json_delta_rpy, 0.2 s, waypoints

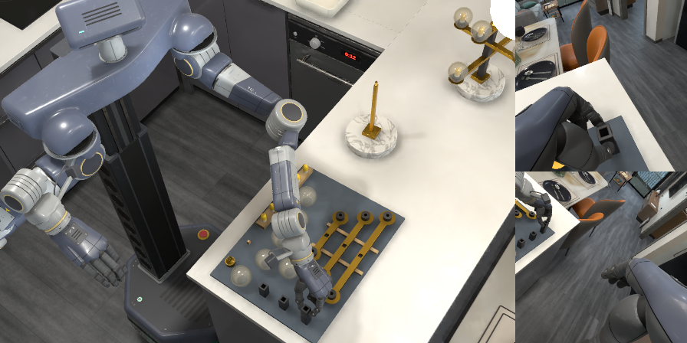R 342 -371 392, 1 0 -100, 99 15 1, 96, tips 15 -12 123, 21 106 124, 4 106 125, -13 107 122, -28 104 102. L 668 -75 72, 2 -37 -93, -100 -5 0, 6, tips 15 -32 124, 16 -61 125, 7 -45 63, -10 -42 56, -22 -42 51. Base. Camera 1111 -613 1614, -43 41 -80, 76 64 -8

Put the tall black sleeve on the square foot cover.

{"right": {"position": {"x": -0.1, "y": 0.1, "z": 0.0}}, "left": {"position": {"x": 0.3, "y": -0.1, "z": 15.1}, "grip": 0.00, "thumb": {"thumb_x": 3.0, "thumb_y": -16.0, "thumb_z": -5.0}, "index": {"index_x": 2.1, "index_y": 15.0, "index_z": -5.6}, "middle": {"middle_x": 0.0, "middle_y": -0.2, "middle_z": -0.2}, "ring": {"ring_x": -1.0, "ring_y": -2.0, "ring_z": -1.0}, "little": {"little_x": 0.3, "little_y": -0.2, "little_z": -0.2}}}
